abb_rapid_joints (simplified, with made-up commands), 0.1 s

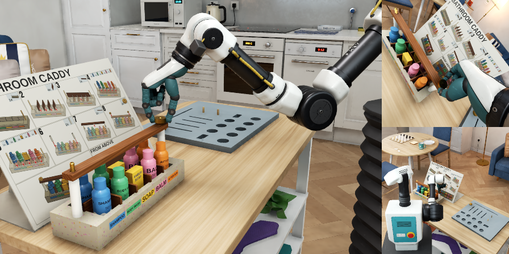R joints 46 -3 90 -10 -94 9, 632 -251 156, 0 2 -100, 98 -21 0, 11, tips 17 28 125, 15 64 126, 7 45 69, -10 42 61, -21 41 56. Torso joints 294. Base. Camera 772 625 429, -22 -92 -32, -97 24 -1
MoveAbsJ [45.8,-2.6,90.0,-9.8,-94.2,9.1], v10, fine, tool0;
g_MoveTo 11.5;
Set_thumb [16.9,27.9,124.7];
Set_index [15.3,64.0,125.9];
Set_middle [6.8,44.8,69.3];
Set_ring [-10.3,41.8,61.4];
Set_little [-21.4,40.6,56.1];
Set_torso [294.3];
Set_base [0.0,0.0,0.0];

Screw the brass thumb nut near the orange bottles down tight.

MoveAbsJ [45.9,-2.7,89.9,-9.8,-94.3,9.1], v10, fine, tool0;
g_MoveTo 16.8;
Set_thumb [17.8,23.8,124.7];
Set_index [14.8,68.1,125.9];
Set_middle [6.8,44.7,68.9];
Set_ring [-10.3,41.7,61.4];
Set_little [-21.4,40.7,55.8];
